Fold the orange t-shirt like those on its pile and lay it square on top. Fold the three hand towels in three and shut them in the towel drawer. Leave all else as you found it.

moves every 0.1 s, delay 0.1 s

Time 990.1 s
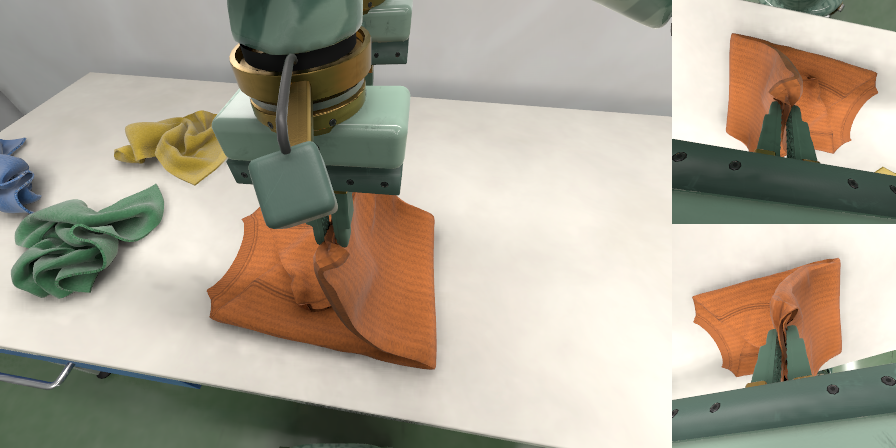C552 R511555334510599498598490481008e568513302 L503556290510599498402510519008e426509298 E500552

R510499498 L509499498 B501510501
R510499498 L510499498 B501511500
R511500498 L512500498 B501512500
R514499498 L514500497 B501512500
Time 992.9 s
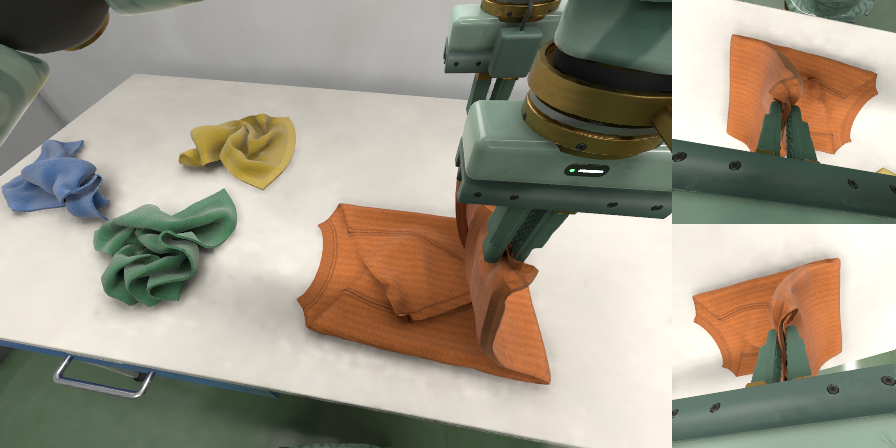C552 R547555330510599498597490480008e601513292 L539556286510599498403511520008e462507296 E500552

L500499499
hold
hold
hold
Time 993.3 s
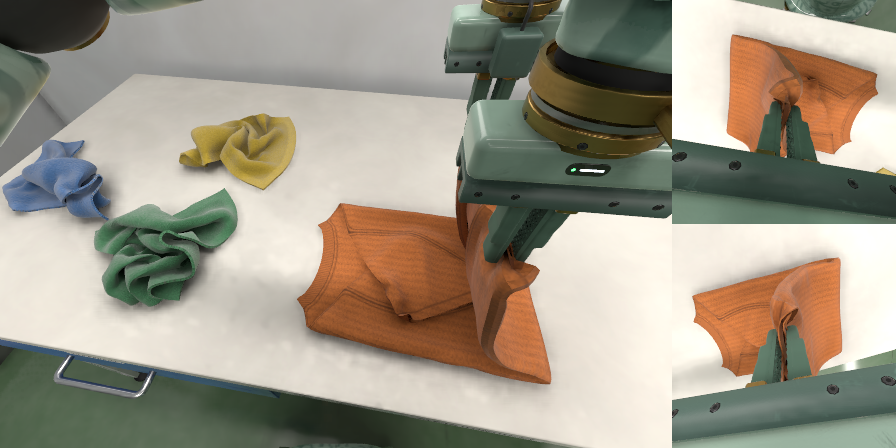C552 R547555330510599498597490480008e601513292 L539556286510599498403511520008e462507296 E500552

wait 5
R492508501500500498500 L492508501500500498500
R485517503499500496500 L485517503499500496500
R481522504499500495500 L480521504498500495500
R481521504499500495500 L481521504499500495500
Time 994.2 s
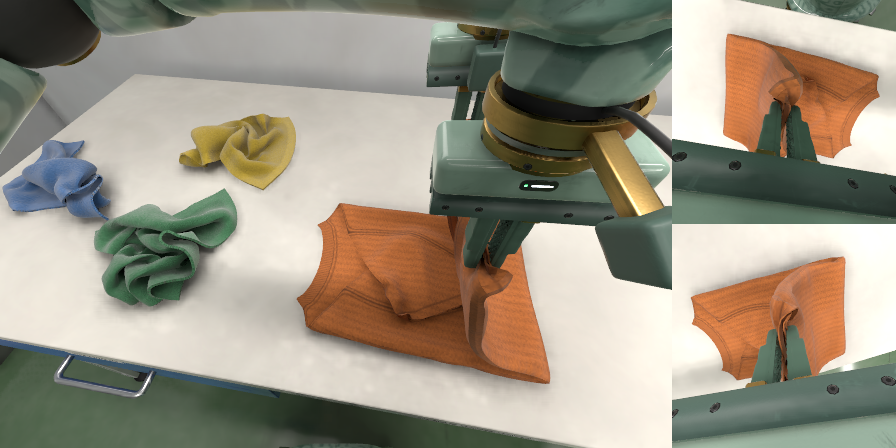C552 R543561331514599497597485480008e596515295 L534562287515599497403515520008e455512300 E500552

R482521503500500495500 L482520503499501496500
R483520503500500495500 L482520503499501496500
R484519503499500496500 L484519503499500495500
R486518503499500496500 L486517503499500495500
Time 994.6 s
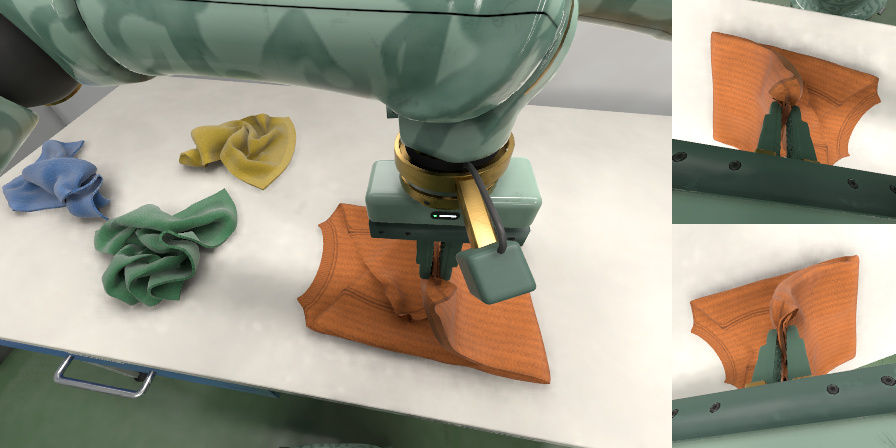C552 R535570333522598495596478480008e587518300 L527571288522597496405522520008e444521304 E500552

R487517502500500496500 L487516502499500496500
R487517501500500495500 L487517502499500496500e480524503
R487516502499500495500 L487517502499500496500
R487517502499500496500 L487517502499500495500
